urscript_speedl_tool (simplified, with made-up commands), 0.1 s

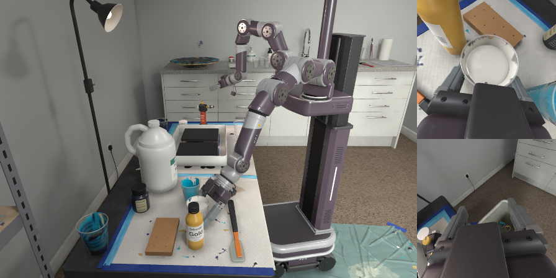R 42 435 1831, -67 46 58, 66 0 75, 86. L -46 615 752, -63 66 -41, -55 0 84, 79. Base. Camera 648, -1 41 91, 100 2 0

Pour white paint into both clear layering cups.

right: speedl(in_tool([0.000, 0.000, 0.000, 0.00, 0.00, 0.00]), a=5)
right: rq_move(21)
left: speedl(in_tool([0.000, 0.000, 0.000, 0.00, 0.00, 0.00]), a=5)
left: rq_move(48)
set_base([0.000, 0.000, 0.00])
